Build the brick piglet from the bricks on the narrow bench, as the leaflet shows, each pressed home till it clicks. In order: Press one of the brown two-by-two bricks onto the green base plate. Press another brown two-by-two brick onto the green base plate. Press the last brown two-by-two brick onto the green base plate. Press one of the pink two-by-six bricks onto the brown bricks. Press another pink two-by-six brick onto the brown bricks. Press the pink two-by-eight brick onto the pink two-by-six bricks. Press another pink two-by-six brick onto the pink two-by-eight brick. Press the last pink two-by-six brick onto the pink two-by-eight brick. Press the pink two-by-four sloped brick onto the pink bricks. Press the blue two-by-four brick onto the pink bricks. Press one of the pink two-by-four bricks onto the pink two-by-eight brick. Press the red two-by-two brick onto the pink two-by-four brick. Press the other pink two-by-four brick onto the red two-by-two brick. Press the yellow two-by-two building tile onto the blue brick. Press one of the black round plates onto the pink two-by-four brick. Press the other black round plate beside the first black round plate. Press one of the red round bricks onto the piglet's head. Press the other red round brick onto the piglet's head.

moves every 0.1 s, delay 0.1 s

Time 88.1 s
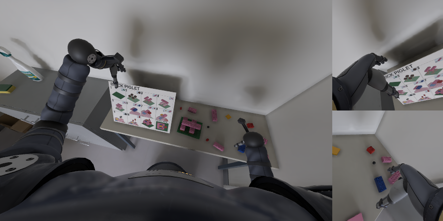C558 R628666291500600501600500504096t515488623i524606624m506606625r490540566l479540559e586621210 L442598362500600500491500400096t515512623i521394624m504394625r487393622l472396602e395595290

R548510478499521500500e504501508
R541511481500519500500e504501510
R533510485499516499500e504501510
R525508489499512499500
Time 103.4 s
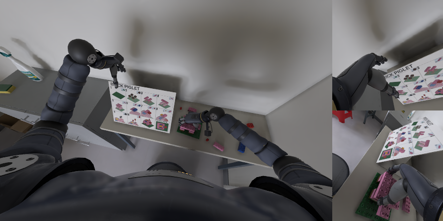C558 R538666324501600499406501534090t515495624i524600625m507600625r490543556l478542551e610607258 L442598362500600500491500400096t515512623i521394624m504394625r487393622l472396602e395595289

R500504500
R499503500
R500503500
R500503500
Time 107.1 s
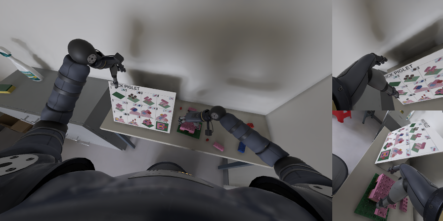C558 R537662324500600501406500535096t515488623i524606624m506606625r490541565l478540559e609609256 L442598362500600500491500400096t515512623i521394624m504394625r487393622l472396602e395595290

Re475524483
Rl501500501e472523484
Re469522485
R500500500e467521486
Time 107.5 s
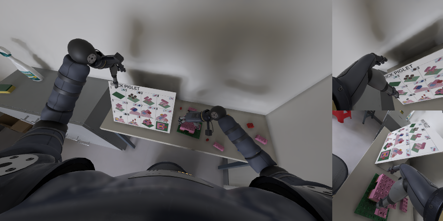C558 R537662324500600501406500535096t515488623i524606624m506606625r490540566l479539560e598619249 L442598362500600500491500400096t515512623i521394624m504394625r487393622l472396602e395595290

Re464519488
Re462517489
Re465514492
hold
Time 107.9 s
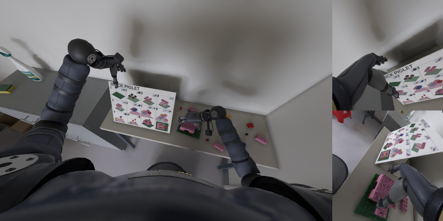C558 R537662324500600501406500535096t515488623i524606624m506606625r490540566l479539560e582626244 L442598362500600500491500400096t515512623i521394624m504394625r487393622l472396602e395595290

hold
hold
hold
hold
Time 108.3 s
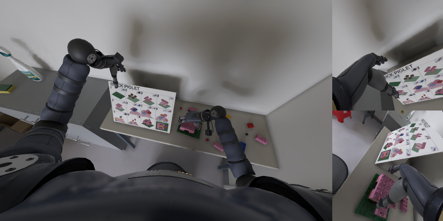C558 R537662324501600501406500535096t515488623i524606624m506606625r490540566l479539560e581626244 L442597362500600500491500400096t515512623i521394624m504394625r487393622l472396602e395595290

hold
hold
R500493500
R503487498t500510502i500493501m500495500
R513486492500501500500t500511502i500487501m500488500
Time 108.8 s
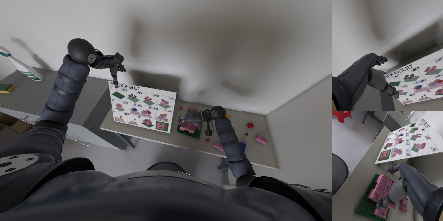C558 R537659324501600501406500534096t515488623i524605624m506606625r490540566l479539560e582626244 L442598362500600500491500400096t515512623i521394624m504394625r487393622l472396602e395595290

R526490485500503500500t500510501i500493500m500488500e513497482
R536496479500505500500t500506500i500496500m500495500e516496472
R543502475499506500500t500501500i500499500m500499500e519493465
R547508473499507501500t500510501i500492501m500495500r500500499l500500499e520490461
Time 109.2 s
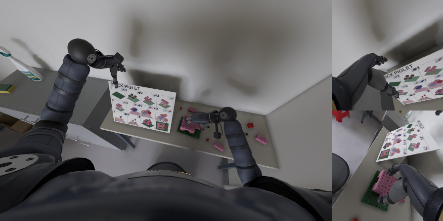C558 R549656317501600501408500539080t515500624i524595625m506595625r490540566l479539560e589624233 L442598362500600500491500400096t515512623i521394624m504394625r487393622l472396602e395595290

R550512472500508501500t500501500i500498500m500497500r499500500l500499500e518488458
R550516471500508500500t500509500i500497500m500496500r500500499l500500499e515487459
R548518472499508499500t500497499i500502499m500501500r500500501l500500501e511486463
R543520475499508499500t500497500i500501500e506488470
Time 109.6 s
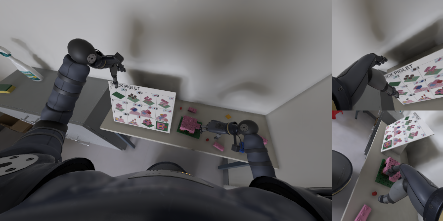C558 R573663304500600500414500551069t515506625i524590625m506591625r490540565l479539559e595618216 L442598362500600500491500400096t515512623i521394624m504394625r487393622l472396602e395595290

R537520479499507500500i500502500e502491476
R528519484500505500500
R520516489500504500500
R510510494
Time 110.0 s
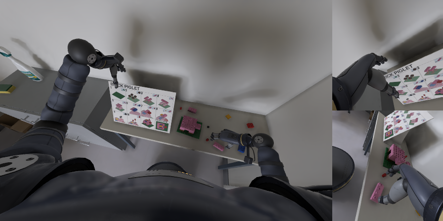C558 R586671297499600500419499558076t515501625i524592625m506592625r490540566l479539560e596616208 L442598362500600500491500400096t515512623i521394624m504394625r487393622l472396602e395595290

hold
hold
R500500500
R500501500
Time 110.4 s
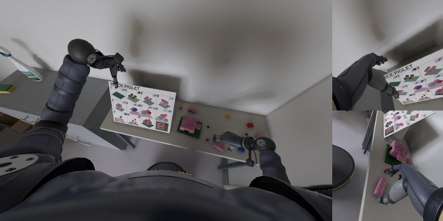C558 R587672296500600500419500559076t515501625i524592625m506592625r490540566l479539560e596615208 L442598362500600500491500400096t515512623i521394624m504394625r487393622l472396602e395595290

R500508500
R500515500t500502500i500497500m500498500
R500517500500500499500t500504500i500498500r500500499l500500499
R500514500t500502500i500497500m500497500
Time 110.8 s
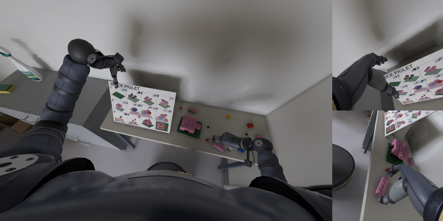C558 R587677296500600500419500559072t515503625i524590625m506591625r490540566l479539560e595616208 L442598362500600500491500400096t515512623i521394624m504394625r487393622l472396602e395595290

R500510500t500504500i500495500m500495500
R500505500t500504500m500495500
R500502500i500495500m500495500r500500501
Rt500504500i500495500m500495500
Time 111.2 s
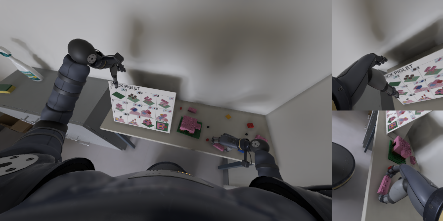C558 R587680296501600500419500559062t515507625i524585625m506585625r490540566l479539559e594617209 L442598362500600500491500400096t515512623i521394624m504394625r487393622l472396602e395595290

Rt500504500i500495500m500495500
Rt500499500i501500500m501500500
Rt500506500i500498500m500498500r500500499
Rt500514499i499495500m500495499r500500497l500500497
R500498500t501519499i499492500m499492499l501500497
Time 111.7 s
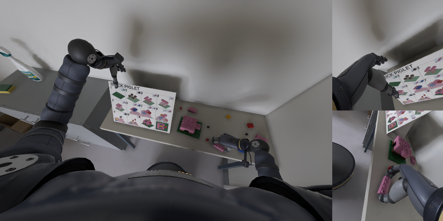C558 R587680296501600500419500559060t515508625i524584625m506584625r490540566l479539559e594617209 L442598362500600500491500400096t515512623i521394624m504394625r487393622l472396602e395595290

R500491500t501517499r500500497
R499484501500499500500t501518498i499489499m500490498r500500497l501501498
R496479503500494500500r500500497l501501498
R491477506500488500500r500500497l500500498
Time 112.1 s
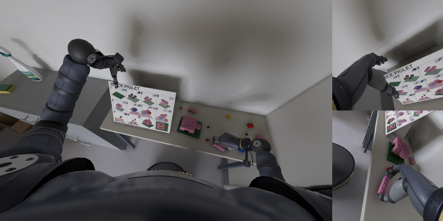C558 R587675296501600500418500558058t515510625i524583626m506583625r490540562l479540556e597616209 L442598362500600500491500400096t515512623i521394624m504394625r487393622l472396602e395595290

R484478512500482500500r500500497l500500498
R477479516499477500500e513502532
R472481520499472500500i500491499r500501497l500501498e511504543
R469484522500469500500e508504551
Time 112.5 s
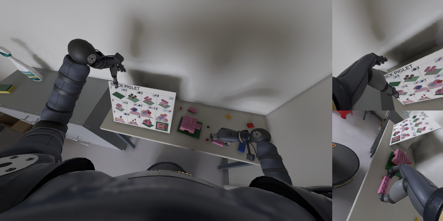C558 R579666302501600500405501531058t515509624i523583625m506583625r490540559l479540553e602616222 L442598362500600500491500400096t515512623i521394624m504394625r487393622l472396602e395595290

R468487523500467500500e503503556
R466490524499467501500r499501499l500501499
R465492525499467501500
R465494525500467501500
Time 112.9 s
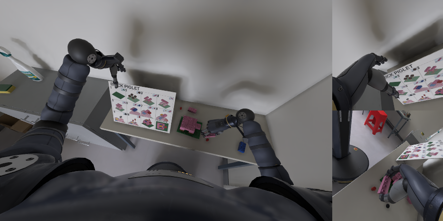C558 R564661312501600500402501483058t515509624i524582625m507583625r490541557l478541552e601617247 L442598362500600500491500400096t515512623i521394624m504394625r487393622l472396602e395595290

R464496525500467501500r500502499e487491560
R464497524500467500500e489483561
R466498524500467500500e484480560
R466500524500467501500e478477558
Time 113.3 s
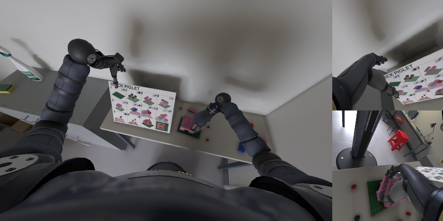C558 R549659322501600500422501437058t515509624i524582625m507583625r490543556l478542551e595611273 L442598362500600500491500400096t515512623i521394624m504394625r487393622l472396602e395595290

R469502522500470501500e474477551
R473503519500473500500e472479543
R478504514500478500500e474483533
R484503511501484500500
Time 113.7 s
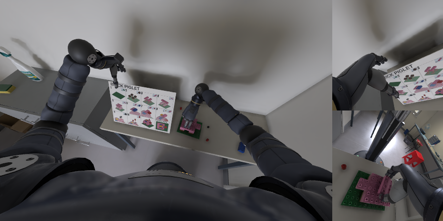C558 R536660332501600499459500409058t515509624i524582625m507583625r490543556l478542551e583602292 L442598362500600500491500400096t515512623i521394624m504394625r487393622l472396602e395595290

R492502506501491500500
R497501502t502518498i499491499
hold
hold
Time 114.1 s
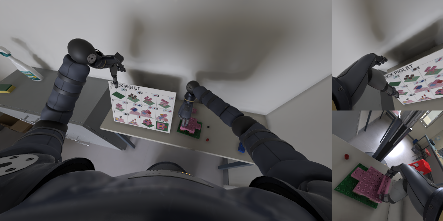C558 R533661334501600500466500406058t516509624i524583625m507583625r490543556l478542551e580601295 L442597362500600500491500400096t515512623i521394624m504394625r487393622l472396602e395595290

hold
R500502500
R500503501
R500504500
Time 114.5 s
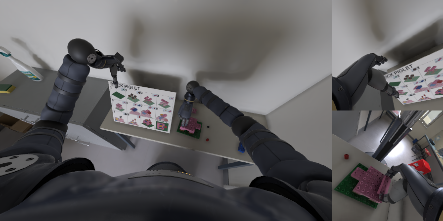C558 R533662334501600500466500406058t516509624i524583625m506583625r490543556l478542551e579601295 L442598362500600500491500400096t515512623i521394624m504394625r487393622l472396602e395595290

R500504500
R500504500
R500503500
hold
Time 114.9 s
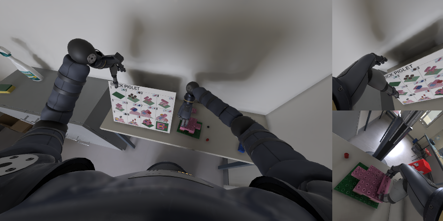C558 R533663334501600500466500406058t516509624i524582625m507583625r490543556l478542551e579601295 L442597362500600500491500400096t515512623i521394624m504394625r487393622l472396602e395595290

hold
Rt501523497i499488499m499489498
R500503500t503538492i498481498m499482496r500500501
R499505499499500499500t504546487i498477496m499478494
R499508499499500497500i498476496r499500500
R499510499499501496500t504547486i498475495m499477494r500500499
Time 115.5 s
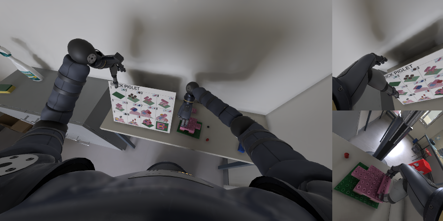C558 R533663334502600500466500406057t516510624i524582625m506582625r490543557l478542551e577601296 L442597363500600500491500400096t515512623i521394624m504394625r487393622l472396602e395595290

R499512499498501496500t503547486e493498503
R499514498498500497500e494496505
R499514499498500497500e494497504
Re495501501
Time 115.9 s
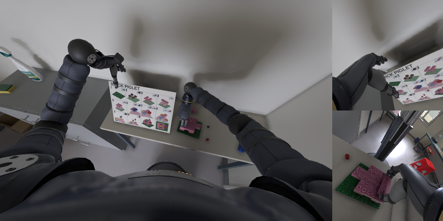C558 R533665334507600499466501406057t516509624i524581625m506581624r490543556l478542551e576599298 L442598363500600500491500400096t515512623i521394624m504394625r487393622l472396602e395595290

hold
hold
R500507499t502537492i498482498m500483497e502498500
R500501499500500500500t500513499i499494499m500494499e506494503
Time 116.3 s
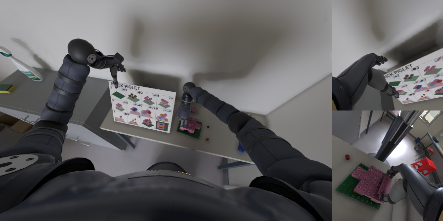C558 R533664334508600498466501406057t516509624i524581625m506581624r490543556l478542551e576598299 L442597363500600500491500400096t515512623i521394624m504394625r487393622l472396602e395595290

R500500500t500499500i500501500m500501500
Rt500498500i500502500m500502500
Rt500497500i500503500m500503500
Rt500497500i500504500m500503500
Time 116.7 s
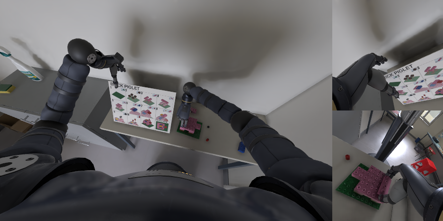C558 R533664334508600498466501406063t516505624i524584625m506583624r490543556l478542551e578597299 L442597362500600500491500400096t515512623i521394624m504394625r487393622l472396602e395595290

R500500500t499493500i500508500m500508501r500500503l501498502
Rt499496500i500506500m500506501r500499504l500498505
Rt499499500i500503500r500498507l500499504
R500498499t499502500r500499504l500499503
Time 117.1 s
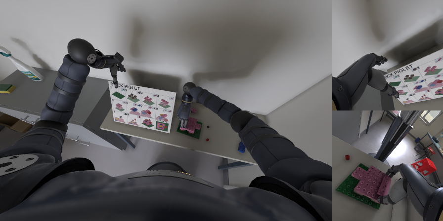C558 R533664334508600498466501406074t516500624i524590625m506589625r490542559l478540554e577597298 L442598362500600500491500400096t515512623i521394624m504394625r487393622l472396602e395595290

R500486499r500501503l500500502
R503474499t499500500i500502500m500502500r500500502
R515476495500501500500t500499500l500500502
R529486488500502501500e535493490
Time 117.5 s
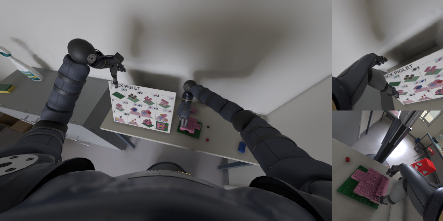C558 R534657333508600499466501406074t515502624i524591625m506591625r490541564l478540557e583595298 L442598362500600500491500400096t515512623i521394624m504394625r487393622l472396602e395595290

R541495482500502501500r500500502l501500502e545490485
R547499480500502501500r500500502e546491479
R552503478500503501500r500499501
R554504476500504502500
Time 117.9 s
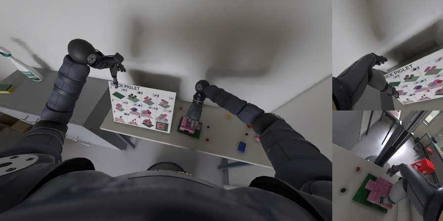C558 R552655326507600499463501407076t515501624i524592625m506592625r490541566l479539559e602592289 L442598362500600500491500400096t515512623i521394624m504394625r487393622l472396602e395595290

R556505476500504502500
R556507476500503501500
R556509476500503501500
R556509476500504501500
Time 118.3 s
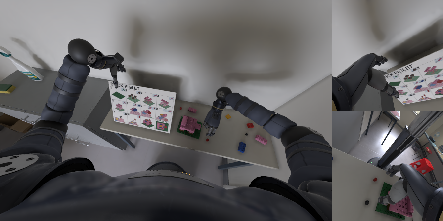C558 R576658315504600499458501409076t515501624i524592625m506592625r490540566l479540559e619588273 L442598362500600500491500400096t515512623i521394624m504394625r487393622l472396602e395595290

R555510477500504501500
R555512477500503501500
R555514477500503501500e518485475
R554515477500504501500
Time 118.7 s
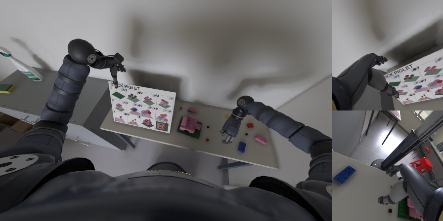C558 R600662305502600499453500411076t515501624i524592625m506592625r490540566l479540559e628582261 L442598362500600500491500400096t515512623i521394624m504394625r487393622l472396602e395595290

R548515479500503501500
R541515482501503501500
R532514486
R524512490500502500500
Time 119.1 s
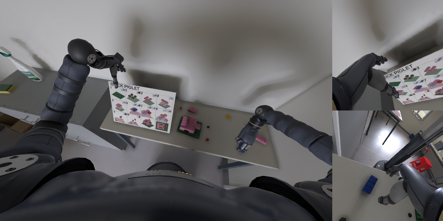C558 R619669297500600500449500414076t515501624i524592625m506592625r490540566l479540559e631580255 L442598362500600500491500400096t515512623i521394624m504394625r487393622l472396602e395595290

R513507495
R504502499500500500500
hold
hold
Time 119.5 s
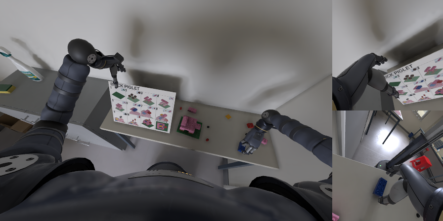C558 R624672295500600500448500414076t515501624i524592625m506592625r490540566l479540559e631581254 L442598362500600500491500400096t515512623i521394624m504394625r487393622l472396602e395595290

hold
R500508500
R500516500t500502500i500498500
R500518500t500507500i500496500m500497500
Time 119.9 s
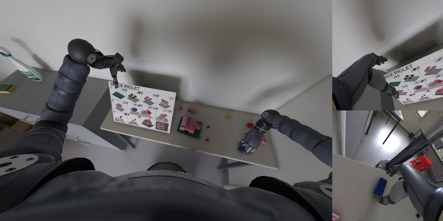C558 R624674295500600500448500414076t515501624i524592625m506592625r490540566l479540559e630583255 L442598362500600500491500400096t515512623i521394624m504394625r487393622l472396602e395595290

R500515500t500504500i500495500
R500510499t500506500i500493500m500495500
R500505500t500505500i500494500m500495500
Rt500505500i500494500m500495500
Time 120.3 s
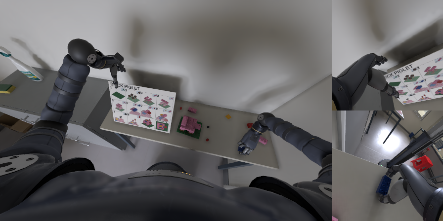C558 R624680295500600500448500414063t515508624i524585625m506587625r490540566l479540559e628585257 L442598362500600500491500400096t515512623i521394624m504394625r487393622l472396602e395595290

R500500500t500500501i500499500m500495500
Rm500495500
Rt500504500i500498500m500499500
Rt501512499i499495500m500498499r500500499l500500499
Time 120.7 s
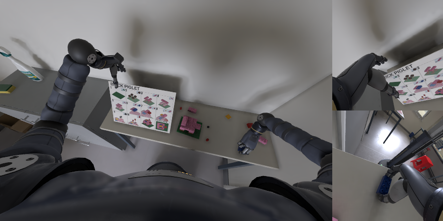C558 R624680295500600500448500414061t515508625i524584625m506584625r490540566l479540559e628585257 L442598362500600500491500400096t515512623i521394624m504394625r487393622l472396602e395595290

Rt501519498i499492500m500495499r500500497l500500497
R500499500t501519498i499490500m500492499
R500492500i499489500m500491499r500500497
R498483500r500500497l501501498
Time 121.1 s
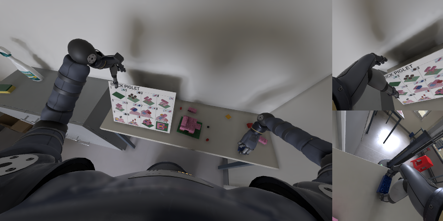C558 R624678295500600500448500414058t515510624i524584625m507584625r490540563l479540556e629585256 L442598362500600500491500400096t515512623i521394624m504394625r487393622l472396602e395595290

R492475503t501518498i499489499l501501498
R483471507500499500500r500500497l501501498
R472472512500498500500r500500497l500500498
R463474515500497500500
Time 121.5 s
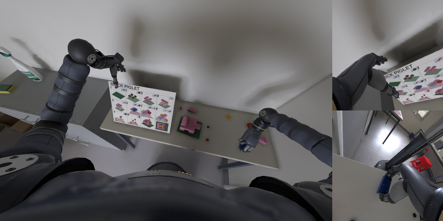C558 R615666299500600500450500413058t515510624i524583625m507584625r491540559l479541553e631580255 L442598362500600500491500400096t515512623i521394624m504394625r487393622l472396602e395595290

R455478520500497500500r500501498l500500498
R451481522499497500500
R449485523499497500500
R448488523500497501500r499501499l500501499
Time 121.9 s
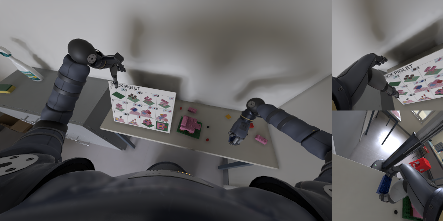C558 R597658307501600500454500411058t515510624i524583625m507584625r491541557l479541552e627583262 L442598362500600500491500400096t515512623i521394624m504394625r487393622l472396602e395595290

R447490523500496501500
R446492523500496500500
R446495523500497500500r500501499e472512533
R447497523500497500500e469510534
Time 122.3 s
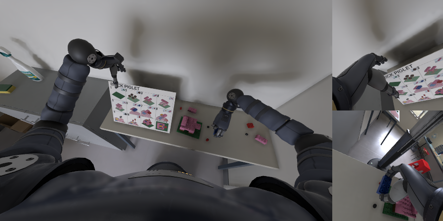C558 R574655317500600500459500409058t515510624i524583625m507584625r490542557l478542551e617589275 L442598362500600500491500400096t515512623i521394624m504394625r487393622l472396602e395595290

R447498524501497500500
R447499523501496500500
R452501521500497501500
R458503518500497501500
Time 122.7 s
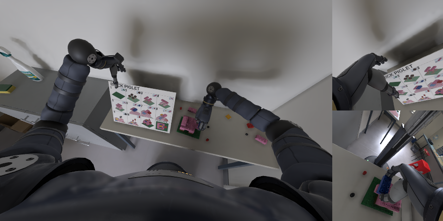C558 R552655326500600500463500407058t515510624i524583625m507584625r490542556l478542551e601593289 L442598362500600500491500400096t515512623i521394624m504394625r487393622l472396602e395595290

R467503514
R475503510501498500500
R487503506
R496501502
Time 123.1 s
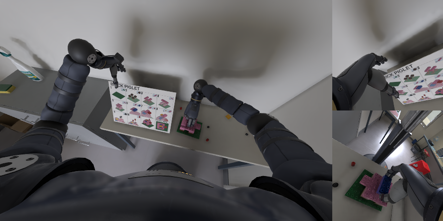C558 R541656331500600500466500406058t515510624i524583625m507584625r490542556l478542551e591595295 L442598362500600500491500400096t515512623i521394624m504394625r487393622l472396602e395595290

hold
hold
hold
hold
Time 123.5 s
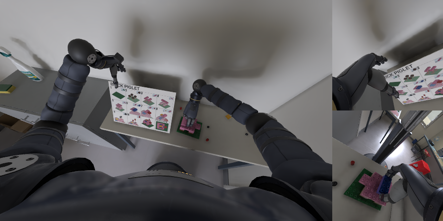C558 R541656331500600500466500406058t515510624i524583625m507584625r490542556l478542551e591594295 L442598362500600500491500400096t515512623i521394624m504394625r487393622l472396602e395595290

R500507500499500500500
R500514500498501499500
R499514500
R498510501500500500500
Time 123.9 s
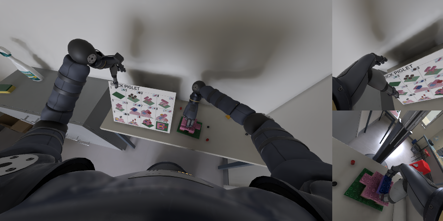C558 R540661331501600498465499406058t515510624i524583625m507584625r490542556l478542551e588596295 L442598362500600500491500400096t515512623i521394624m504394625r487393622l472396602e395595290

R499506501
R500504500
R500503500
R500503500
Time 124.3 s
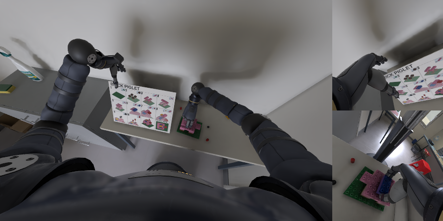C558 R540663332501600499465499406058t515510624i524583625m507584625r490542556l478542551e587596295 L442598362500600500491500400096t515512623i521394624m504394625r487393622l472396602e395595290

R500502500
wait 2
R499502500t502530494i499484498m499486497r500501500
R499503500t504545488i499476496m499479495
R499505499t504546487i498476496m499478495
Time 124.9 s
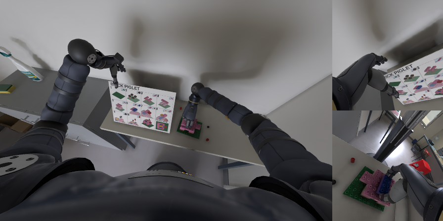C558 R540663332501600499465499406057t515510624i524583625m506583625r490542556l478542551e587596295 L442598362500600500491500400096t515512623i521394624m504394625r487393622l472396602e395595290

R500508499t504547486i498475495m499477494
R500510499
R500512498
R500514498
